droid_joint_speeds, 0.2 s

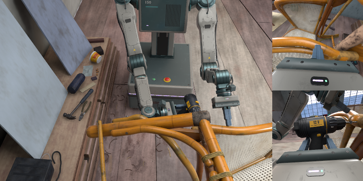R joints 54 -16 33 79 -89 -90, 703 159 344, -22 98 -3, 98 22 -3, 53. L joints 44 6 85 -4 -75 9, 826 321 416, 80 16 -57, 21 -98 1, 0. Torso joints 283. Camera 1729 26 1475, -71 -9 -70, -10 99 -3

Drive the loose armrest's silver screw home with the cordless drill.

[0.07, 0.00, -0.13, 0.01, 0.02, -0.09, 0.60, 0.00, 0.00, 0.00, 0.00, 0.00, 0.00, 1.00, 0.000]
